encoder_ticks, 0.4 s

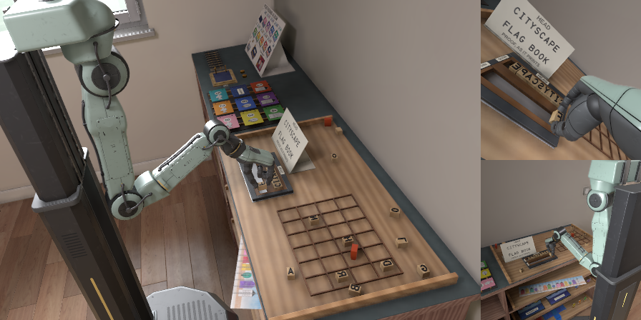R joints -15 -13 130 -13 -81 10, 459 68 900, 0 -9 -100, 100 1 0, 12, tips 20 34 149, 21 76 150, 8 54 75, -13 51 67. Torso joints 704. Base. Camera 280 -1024 1802, 9 81 -58, 98 -19 -12
1879,1895,3523,1904,1127,2166,12,20,34,149,21,76,150,8,54,75,-13,51,67,704,0,0,2048

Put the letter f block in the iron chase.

1881,1886,3502,1902,1157,2175,0,21,45,146,22,65,147,8,54,75,-13,51,67,704,0,0,2048
